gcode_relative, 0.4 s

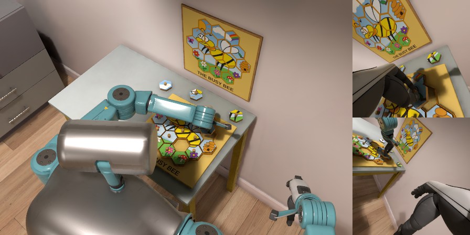R 379 -403 192, 0 0 -100, 97 26 0, 96, tips 15 -12 123, 21 106 124, 4 106 125. L 599 -31 74, -1 0 -100, -91 -42 1, 2, tips 16 -34 124, 17 -56 125, 7 -45 62. Base. Camera -67 -317 1104, 50 32 -80, 48 -88 -5

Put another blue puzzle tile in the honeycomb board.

T2 G91 G1 X0.4 Y-6.0 Z-2.3 A0.2 B0.1 C-0.3 S0.0
